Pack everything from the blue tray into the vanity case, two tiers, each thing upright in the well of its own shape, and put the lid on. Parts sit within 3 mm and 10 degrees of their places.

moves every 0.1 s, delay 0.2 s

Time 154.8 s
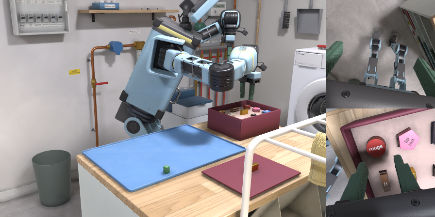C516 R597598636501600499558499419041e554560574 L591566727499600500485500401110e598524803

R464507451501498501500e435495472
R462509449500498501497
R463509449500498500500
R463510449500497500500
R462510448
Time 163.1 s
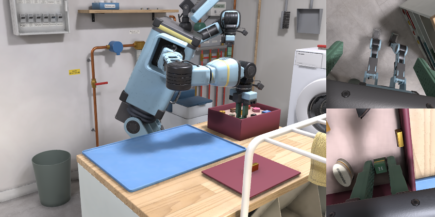C516 R584612595500600500557500418022e515558561 L591566727499600500485500401110e598524803

R499475489
R497481473
R495489456
R493497443
R492501437500500500506
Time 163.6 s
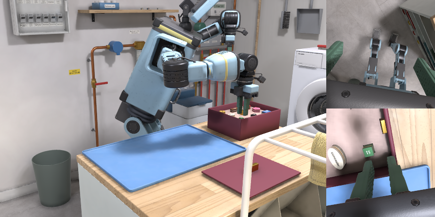C516 R583603584501600500557500418022e510554560 L591566727499600500485500401110e598524803

R492502435500499500500
R493503434
R493503434
R493503434
R492503435
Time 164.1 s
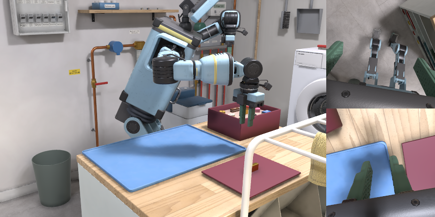C516 R579604549500600501558501418028e502552560 L591566727499600500485500401110e597524803

R493502437499499500500
R494502440
R495502445e526505500
R496502453
R497501464
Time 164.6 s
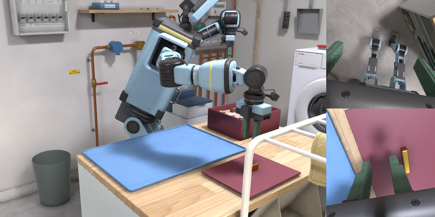C516 R574605516500600501559501419028e511555560 L591566727499600500485500401110e598524803

R498502481499499500500
hold
hold
hold
R501515499
